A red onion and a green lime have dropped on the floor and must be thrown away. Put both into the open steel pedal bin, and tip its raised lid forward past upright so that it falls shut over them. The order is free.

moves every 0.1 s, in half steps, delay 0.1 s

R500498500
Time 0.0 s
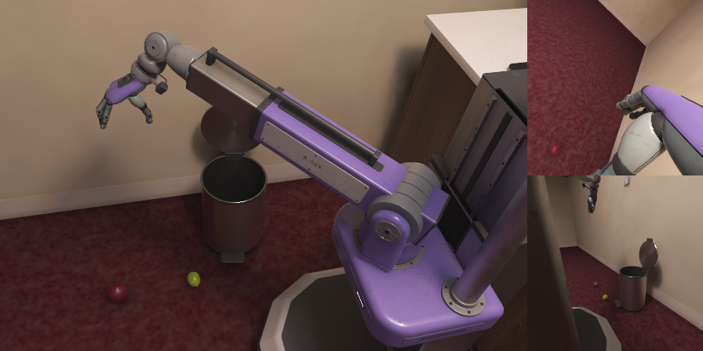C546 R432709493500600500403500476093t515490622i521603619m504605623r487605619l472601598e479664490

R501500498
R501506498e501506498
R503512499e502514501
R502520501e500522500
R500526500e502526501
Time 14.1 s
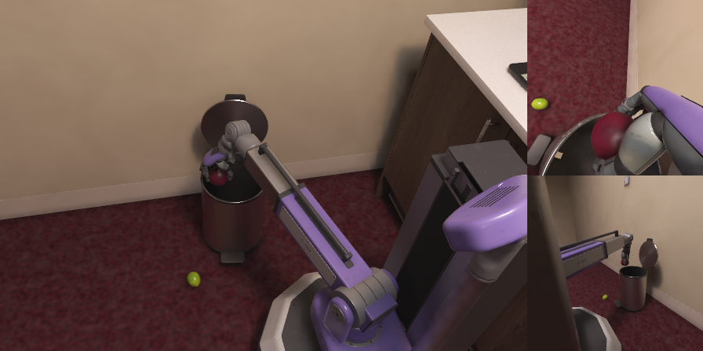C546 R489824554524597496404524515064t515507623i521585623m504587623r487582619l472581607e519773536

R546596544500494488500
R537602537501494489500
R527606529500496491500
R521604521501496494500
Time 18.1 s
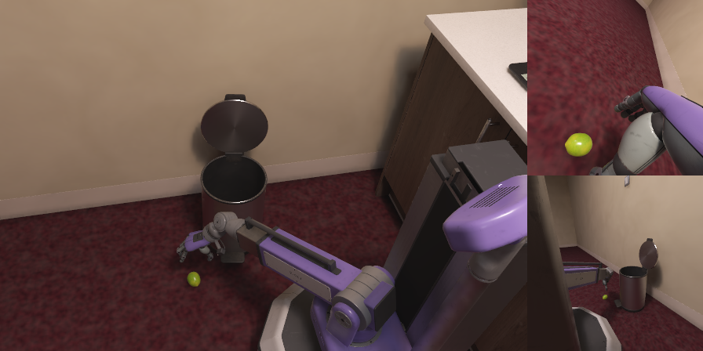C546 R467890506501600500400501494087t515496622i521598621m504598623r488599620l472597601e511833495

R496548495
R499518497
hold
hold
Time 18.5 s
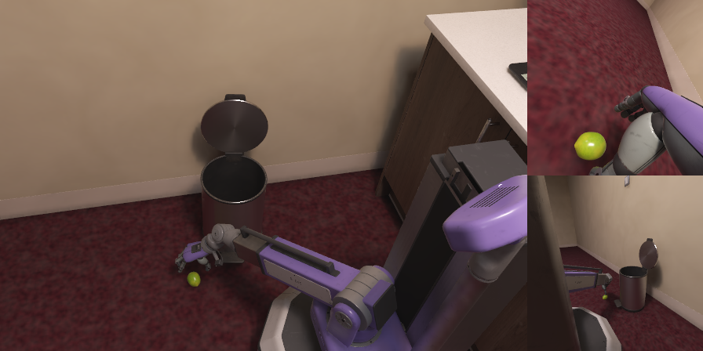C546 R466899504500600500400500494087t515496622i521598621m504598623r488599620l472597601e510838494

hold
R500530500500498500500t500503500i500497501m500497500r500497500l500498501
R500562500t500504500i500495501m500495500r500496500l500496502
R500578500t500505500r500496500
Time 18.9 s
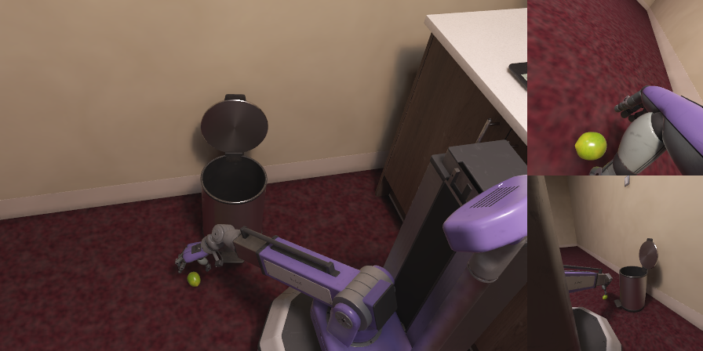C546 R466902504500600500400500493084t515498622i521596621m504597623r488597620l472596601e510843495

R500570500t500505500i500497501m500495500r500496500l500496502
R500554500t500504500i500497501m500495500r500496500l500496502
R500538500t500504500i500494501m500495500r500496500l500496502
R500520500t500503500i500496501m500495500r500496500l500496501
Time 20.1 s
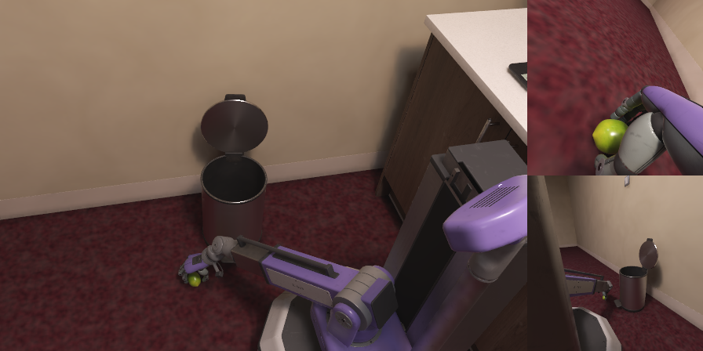C546 R466917504500600500400500493051t515512622i521577623m504578623r488582620l472587605e509854496

Rt500504500i500495500m500494500r500495500l500497501
Rt500504500i500495500m500499500r500495500l500499500
Rt500499500i500495500r500495500l500499500
Rt500506499i500498500m500497499r500493500l500496501
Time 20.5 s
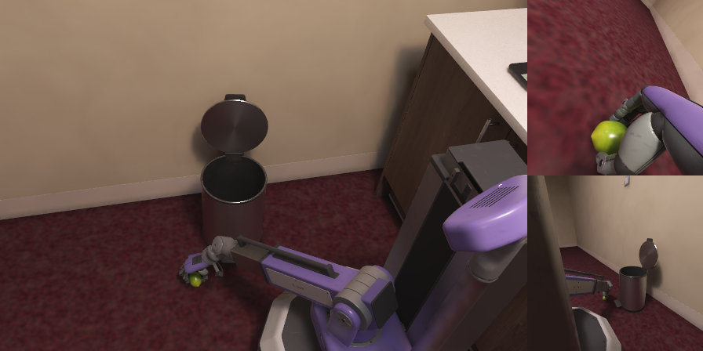C546 R466917504500600500400500493045t515514622i521573623m504575623r488576620l472583606e509854496

Rt501514497i500495499m500494498r500493500l500492501
Rt501520496i499492499m500493499l501490501
Ri499491498l501491501
R500496500t501518496i499488498m501491498r499497500l500493501
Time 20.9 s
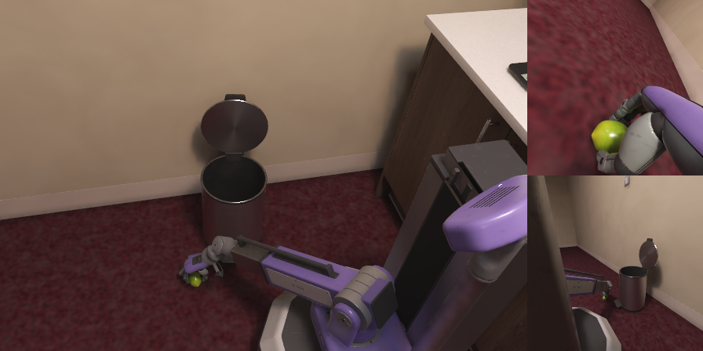C546 R466917504500600500400500493042t515517622i521573623m504575623r488569620l472574607e509854496

R500482500m501490498l500495500
R502464501498502499500i500488498
R503444502
R504432505500504500500
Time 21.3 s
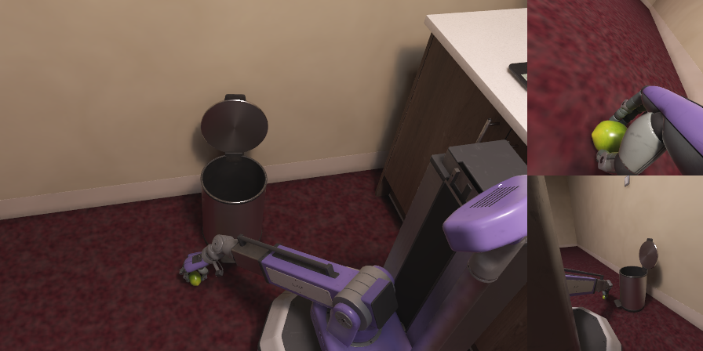C546 R466913505500600500400500494041t516517622i521571623m504574623r487567620l473568608e510849496

R506420510500506500500
R507414516500510500500
R510414519501510498500
R509426517501510498500
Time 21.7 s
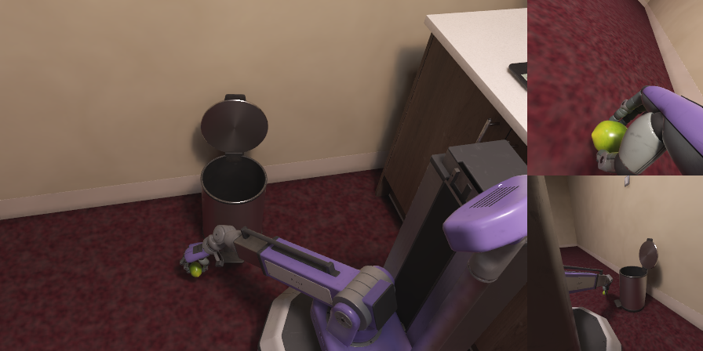C546 R467897507500600500400500499041t516517622i521571623m504574624r487566620l473568607e512835495

R505454512
R502482505
hold
hold
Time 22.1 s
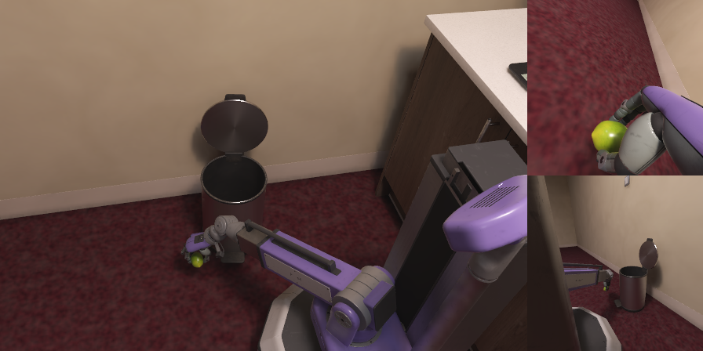C546 R468889509501600500400501502041t516517622i521571623m504574624r487566620l473568607e513830496

hold
hold
R501500498
hold
Rt500518496
R500500500
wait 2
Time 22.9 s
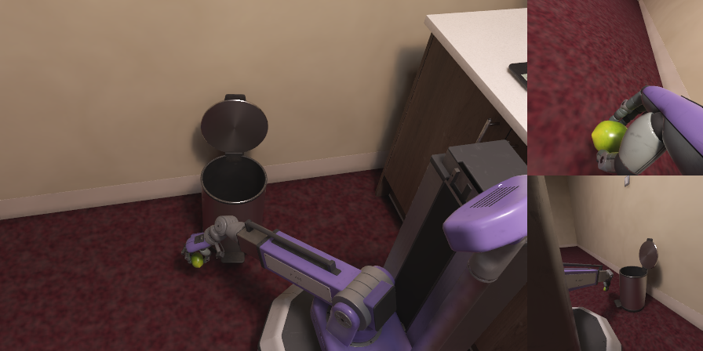C546 R468890509501600500400501502041t515517622i521571623m504574624r487566620l473568607e513831496

R505458512500508500500
R509418521498516499500
R514388528499520497500
R513386530499518497500
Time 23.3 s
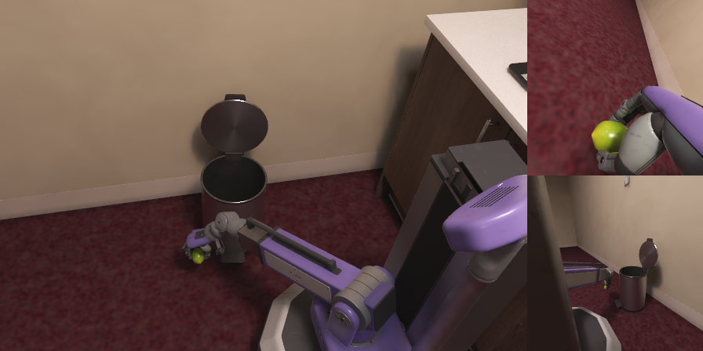C546 R469880511501600499400501509041t515517622i521571623m504574624r487566620l473568607e514820496

R515382531501518498500
R513382530499518497500
R513382530500516496500
R512382532498516495500
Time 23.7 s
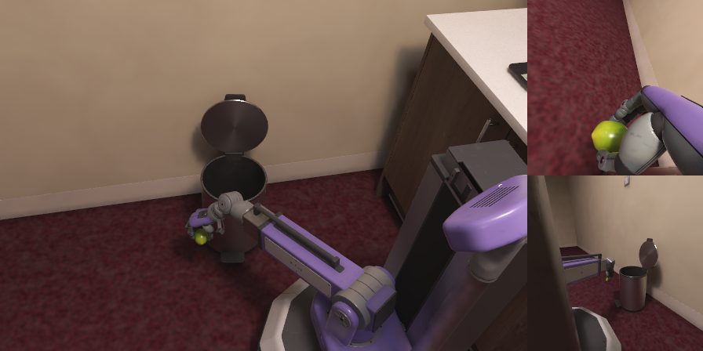C546 R472856517503600499402503521041t515517622i521571623m504574624r487566620l473568607e516800498

R515384536498518495500
R519388540499520493500
R526396551498524492500
R533406564497528489500
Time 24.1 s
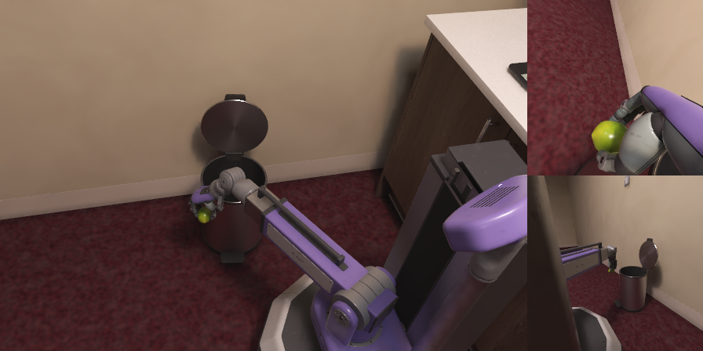C546 R476834525507600497406507533041t515517622i521571623m504574624r487566620l473568607e517781503

R540430580495532488500
R549458589493534487500
R552492593492536486500
R551520590492536486500
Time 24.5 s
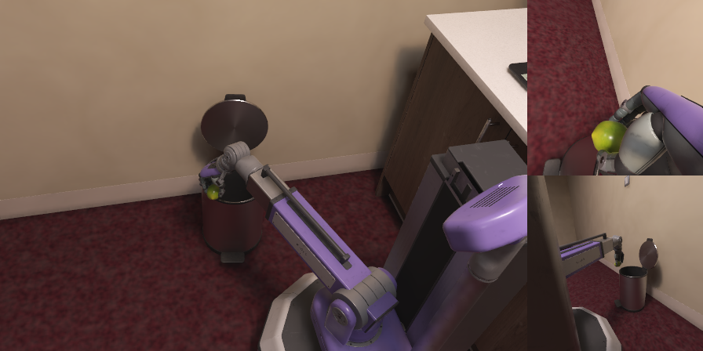C546 R485821540513599491416516553041t515517622i521571623m504574624r487566620l473568607e519771516

R547550584492536486500
R545572575491536488500
R539592565491534488500
R532604554491530491500
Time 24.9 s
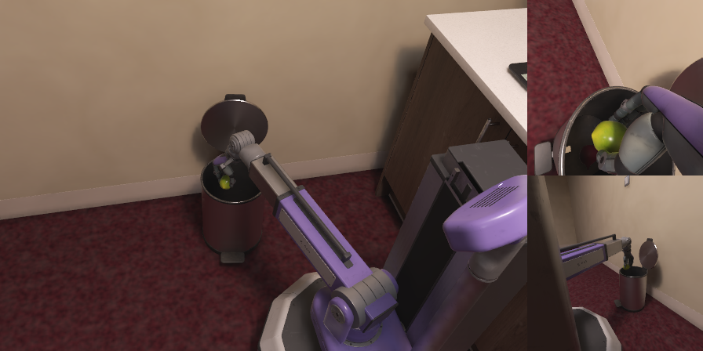C546 R494832556518596479434527570041t515517622i521571623m504574624r487566620l473568607e520780530

R522612539493524492500
R516610529496518495500
R509598517497510496500
R505580507
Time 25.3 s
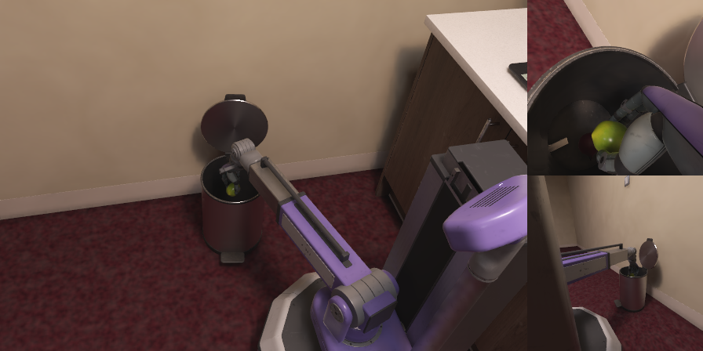C546 R498854564519594472447534578041t515517622i521571623m504574624r487566620l473568607e520798537

R502546501
R500516500
hold
hold
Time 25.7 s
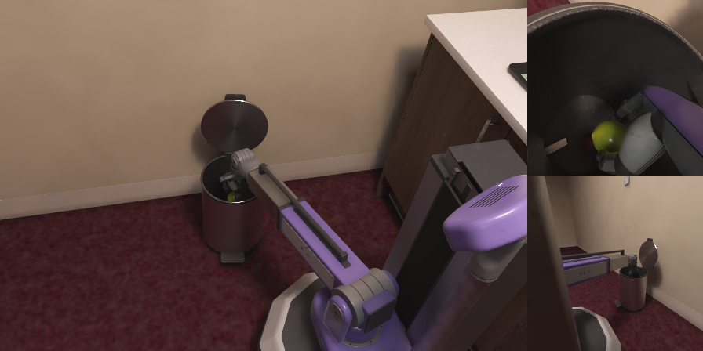C546 R499862564519594471448534578041t515517622i521571623m504574624r487566620l473568607e520803538

R500500500500502500500t500509499i500495500m500495499
R500502500t499500500i499500500m500501500
R500502500t500499500i500501500r500501500l500501500
R501496498
R501466498502500501500t500500499i501500500m500501500r500502500l500502500
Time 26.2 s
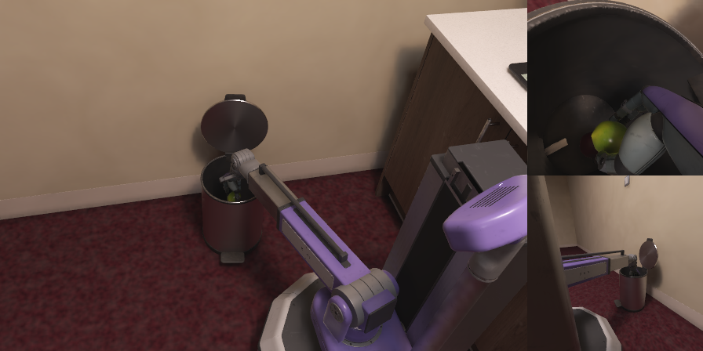C546 R499863564519594471448535578045t515515622i521573623m504575624r487567620l473568607e520803538

R503430499505500503500t500499500i500501500r500502500l500502500
R510400503511498509500t500495500i500505500m500505500r500505500l500506500
R520390504518500512500t500492500i499511499m500509499r500511500l501509499
R537390507525502516500t500491500i500512500m500511499r501512500l500516498
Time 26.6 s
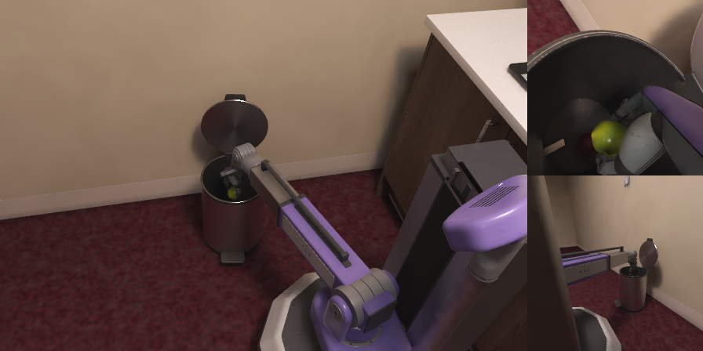C546 R500848565515596476447528580052t515512622i521577623m504579624r487571620l473573608e524790534

R555396508529504518500t500492500i500512499m500510499r501515500l500515497
R575406509525508516500t500492500i500510499m500510500r500517499l499513496
R585418511518512512500t500491500i500510498m500510500r500514499l499512496
R595430514512516507500t500490500i500510498m500510500r500511500l499510495
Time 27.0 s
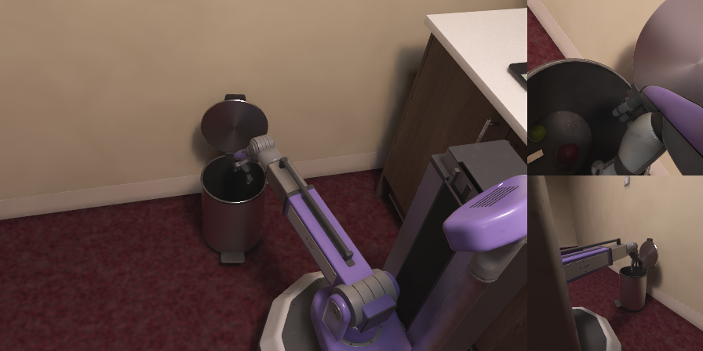C546 R511829567504600493448508585077t515501622i521592622m504593623r487591620l472590604e540778526

R599438519508518502500t500491500i500510497m500511500r500509501l500509495
R599442528506518501500r500509500
R595442539506516501500
R589442554508512502500
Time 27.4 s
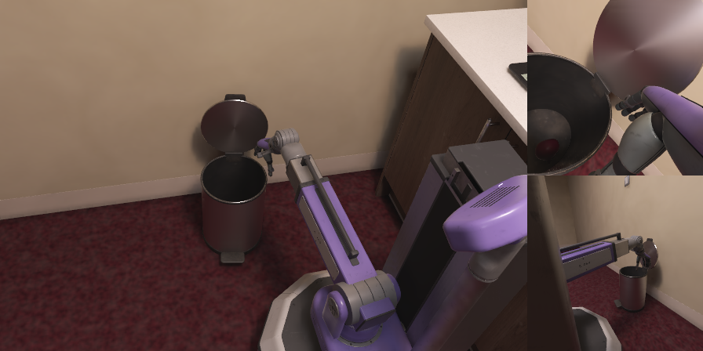C546 R530817572500600498458502591093t515491622i521603619m504604623r487604620l472601599e555769526

R576442565511510504500
R556442577515506506500
R536438584516504504500
R505430585
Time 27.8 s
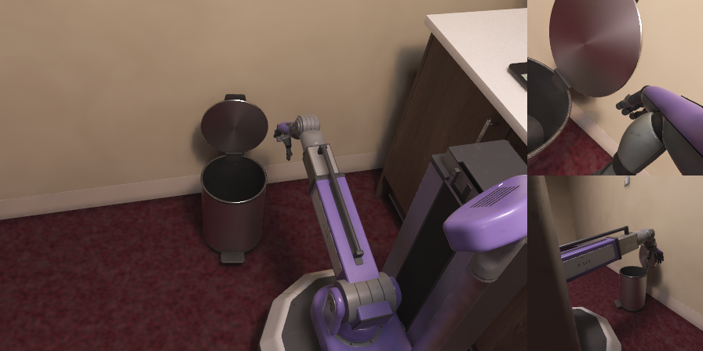C546 R544805586496600506463493593093t515490622i521603619m504605623r487605619l472601598e565761536

R477424579503504499500
R446422559490504497500
R425424541482506492500
R406438521474506490500
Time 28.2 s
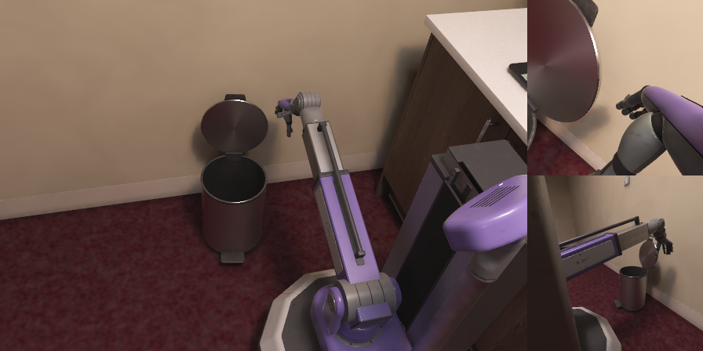C546 R538790600498600504465495594093t515490622i521603619m504605623r487605619l472601598e556746552

R404456513469508490500
R425492504475506491500
R449522497483504493500
R477528476492500498500
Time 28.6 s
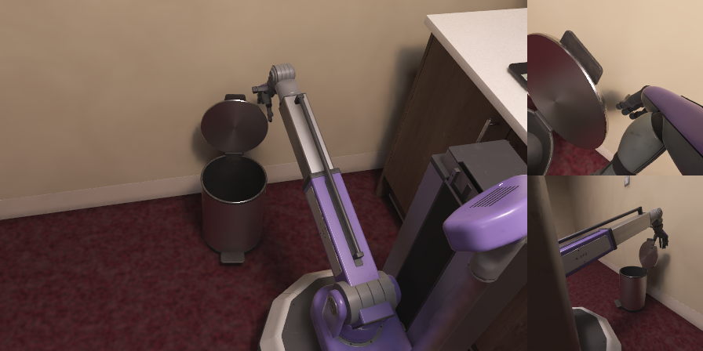C546 R522785602505599486470515594093t515490622i521604619m504605623r487605619l472601598e539739561

R491516454
R503506433
R504504422
R504502418
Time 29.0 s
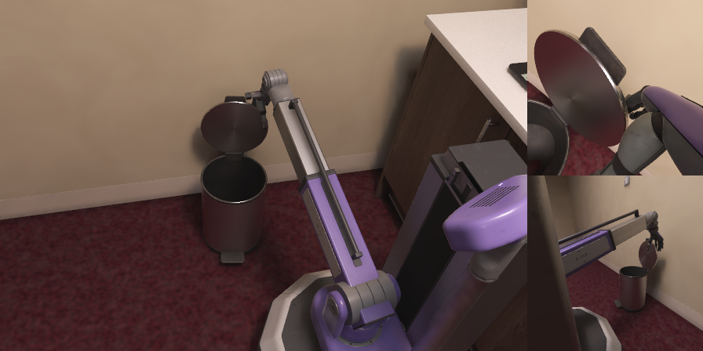C546 R520788592505599484470517594093t515490622i521604619m504605623r487605619l472601598e539742551

R504496418
R509482422
R512466429i501499501
R515454435
